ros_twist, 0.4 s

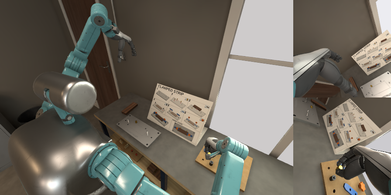R 467 -468 107, -1 0 -100, 84 54 0, 8, tips 15 34 124, 24 56 125, 7 58 125. L 479 31 550, 0 0 -100, -100 0 0, 96, tips 15 12 123, 21 -106 124, 4 -106 125. Base. Camera -19 -474 760, 64 52 -56, 58 -81 -7

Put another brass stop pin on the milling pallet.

right_twist: {linear: {x: -0.007, y: 0.230, z: 0.038}, angular: {x: -0.01, y: 0.00, z: 0.56}}
right_gripper: {position: 0.000}
right_thumb: {thumb_x: 0.003, thumb_y: 0.003, thumb_z: 0.000}
right_index: {index_x: 0.000, index_y: -0.003, index_z: -0.001}
right_middle: {middle_x: -0.002, middle_y: -0.005, middle_z: -0.002}
left_twist: {linear: {x: 0.000, y: 0.000, z: 0.000}, angular: {x: 0.00, y: 0.00, z: 0.00}}
left_gripper: {position: 0.096}
left_thumb: {thumb_x: 0.000, thumb_y: 0.000, thumb_z: 0.000}
left_index: {index_x: 0.000, index_y: 0.000, index_z: 0.000}
left_middle: {middle_x: 0.000, middle_y: 0.000, middle_z: 0.000}
cmd_vel: {linear: {x: 0.000, y: 0.000}, angular: {z: 0.000}}
